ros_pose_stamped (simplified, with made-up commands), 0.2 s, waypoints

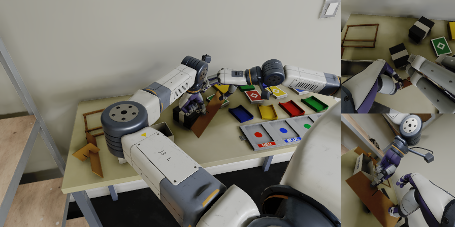R 533 -216 169, 54 21 -81, 57 62 54, 68, tips 15 5 124, 24 88 125, 7 88 125, -10 40 66, -21 39 59. L 523 -142 118, -42 -34 -84, -85 -17 49, 0, tips 15 -38 125, 17 -52 126, 7 -44 66, -10 -41 59, -22 -40 54. Base. Camera 69 378 671, 60 -49 -63, -65 -76 -3
right_pose: {position: {x: 0.5326, y: -0.2160, z: 0.1690}, orientation: {x: 0.379, y: 0.874, z: 0.215, w: 0.216}}
right_gripper: {position: 0.0677}
right_thumb: {thumb_x: 0.0153, thumb_y: 0.0052, thumb_z: 0.1244}
right_index: {index_x: 0.0236, index_y: 0.0879, index_z: 0.1251}
right_middle: {middle_x: 0.0066, middle_y: 0.0880, middle_z: 0.1252}
right_ring: {ring_x: -0.0102, ring_y: 0.0404, ring_z: 0.0661}
right_little: {little_x: -0.0211, little_y: 0.0392, little_z: 0.0595}
left_pose: {position: {x: 0.5225, y: -0.1417, z: 0.1185}, orientation: {x: 0.762, y: -0.584, z: -0.067, w: 0.272}}
left_gripper: {position: 0.0000}
left_thumb: {thumb_x: 0.0151, thumb_y: -0.0380, thumb_z: 0.1247}
left_index: {index_x: 0.0165, index_y: -0.0518, index_z: 0.1257}
left_middle: {middle_x: 0.0069, middle_y: -0.0440, middle_z: 0.0661}
left_ring: {ring_x: -0.0097, ring_y: -0.0409, ring_z: 0.0593}
left_little: {little_x: -0.0216, little_y: -0.0401, little_z: 0.0541}
base: {forward: 0.0000, left: 0.0000, turn_left: 0.000}

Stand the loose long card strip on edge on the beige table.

right_pose: {position: {x: 0.5325, y: -0.2389, z: 0.1800}, orientation: {x: 0.378, y: 0.876, z: 0.212, w: 0.213}}
right_gripper: {position: 0.0676}
right_thumb: {thumb_x: 0.0154, thumb_y: 0.0053, thumb_z: 0.1244}
right_index: {index_x: 0.0236, index_y: 0.0881, index_z: 0.1251}
right_middle: {middle_x: 0.0066, middle_y: 0.0882, middle_z: 0.1252}
right_ring: {ring_x: -0.0102, ring_y: 0.0404, ring_z: 0.0663}
right_little: {little_x: -0.0215, little_y: 0.0394, little_z: 0.0585}
left_pose: {position: {x: 0.5065, y: -0.1323, z: 0.1195}, orientation: {x: 0.714, y: -0.679, z: -0.033, w: 0.165}}
left_thumb: {thumb_x: 0.0160, thumb_y: -0.0452, thumb_z: 0.1226}
left_index: {index_x: 0.0173, index_y: -0.0463, index_z: 0.1239}
left_middle: {middle_x: 0.0069, middle_y: -0.0440, middle_z: 0.0659}
left_ring: {ring_x: -0.0097, ring_y: -0.0411, ring_z: 0.0590}
left_little: {little_x: -0.0213, little_y: -0.0401, little_z: 0.0542}
